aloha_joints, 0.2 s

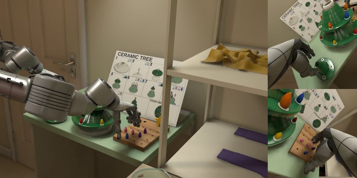R joints 58 70 -82 108 27 -46 64, 690 -332 62, 13 -18 -98, 96 26 8, 97, tips 9 -7 134, 26 107 136, 7 105 135, -11 43 71. L joints 59 35 -75 131 28 -103 98, 524 19 107, 0 0 -100, -100 0 0, 44, tips 14 -21 134, 25 -81 135, 7 -81 135, -11 -44 71. Torso joints 818. Base. Camera 86 -1229 655, 54 76 -36, 82 -57 2
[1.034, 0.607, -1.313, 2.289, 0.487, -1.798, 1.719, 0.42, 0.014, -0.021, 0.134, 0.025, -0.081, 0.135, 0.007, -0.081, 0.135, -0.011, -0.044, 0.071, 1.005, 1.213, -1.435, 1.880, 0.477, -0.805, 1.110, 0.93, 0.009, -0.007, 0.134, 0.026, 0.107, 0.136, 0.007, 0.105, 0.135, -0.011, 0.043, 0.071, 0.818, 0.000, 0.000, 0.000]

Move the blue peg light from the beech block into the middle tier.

[1.006, 0.641, -1.320, 2.357, 0.466, -1.823, 1.732, 0.43, 0.014, -0.020, 0.134, 0.025, -0.081, 0.135, 0.007, -0.081, 0.135, -0.011, -0.044, 0.071, 1.007, 1.215, -1.435, 1.885, 0.479, -0.810, 1.110, 0.76, 0.011, 0.003, 0.134, 0.026, 0.097, 0.135, 0.007, 0.095, 0.135, -0.011, 0.044, 0.072, 0.818, 0.000, 0.000, 0.000]
